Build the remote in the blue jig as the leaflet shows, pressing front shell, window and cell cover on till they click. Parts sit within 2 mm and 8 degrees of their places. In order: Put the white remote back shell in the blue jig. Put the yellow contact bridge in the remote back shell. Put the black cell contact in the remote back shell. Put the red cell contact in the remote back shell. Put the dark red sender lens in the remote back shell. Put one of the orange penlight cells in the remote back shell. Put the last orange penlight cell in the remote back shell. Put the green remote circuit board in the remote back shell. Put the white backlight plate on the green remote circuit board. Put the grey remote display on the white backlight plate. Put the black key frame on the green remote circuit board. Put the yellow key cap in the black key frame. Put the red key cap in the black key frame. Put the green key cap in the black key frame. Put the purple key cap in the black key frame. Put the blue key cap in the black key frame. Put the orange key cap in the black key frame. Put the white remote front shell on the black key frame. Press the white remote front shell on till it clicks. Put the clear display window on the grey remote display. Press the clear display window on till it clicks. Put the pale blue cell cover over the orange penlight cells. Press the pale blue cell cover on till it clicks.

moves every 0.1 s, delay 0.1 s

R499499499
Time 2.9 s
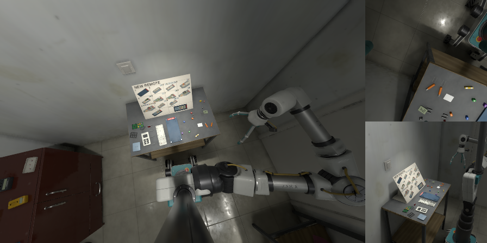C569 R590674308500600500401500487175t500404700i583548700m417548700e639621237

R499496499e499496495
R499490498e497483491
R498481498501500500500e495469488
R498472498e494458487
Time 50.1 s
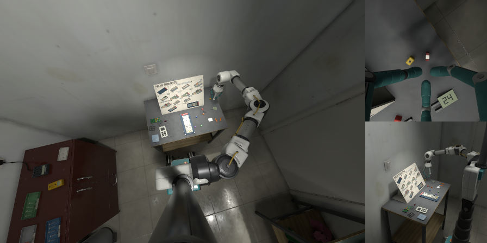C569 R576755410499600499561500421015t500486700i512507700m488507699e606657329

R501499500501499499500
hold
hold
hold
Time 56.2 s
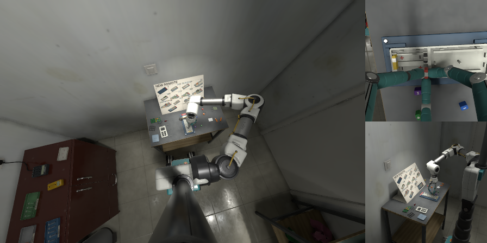C569 R517757342500600500532500595005t500491699i508504699m493504699e599653334

R499505499
R499506499500499500500
R499506499
R499505499
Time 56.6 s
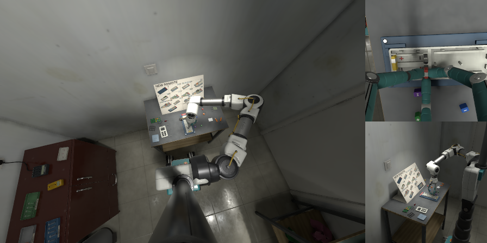C569 R517758342500600500531500595005t500491699i508504699m493504699e599654334

R500505499
R500504499
hold
hold
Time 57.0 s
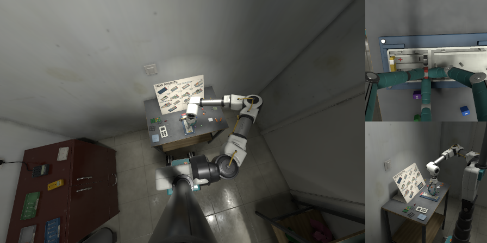C569 R517760342500600500531500595005t500491699i508504699m493504699e599655335

hold
R499499498
Re501497499
hold
hold
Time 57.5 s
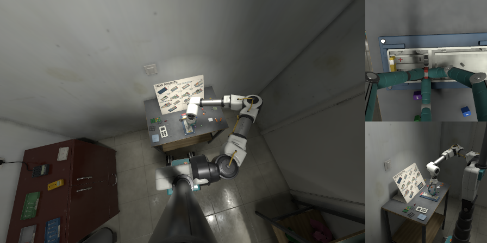C569 R517761342500600500531500595005t500491699i508504699m493504699e599656335

hold
Rt500500501i500500501m500500501
Rt500500501i500500501m500500501
Rt500500499i500500499m500500499
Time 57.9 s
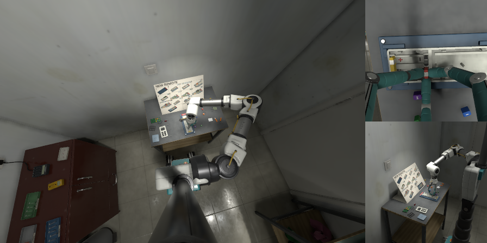C569 R517761342500600500531500595006t500490700i509505700m492505700e599655335

R499498499t500499499i501500499m499500499
Rt500498499i502501499m498501499
R499497499t500498500i502501500
R499497499
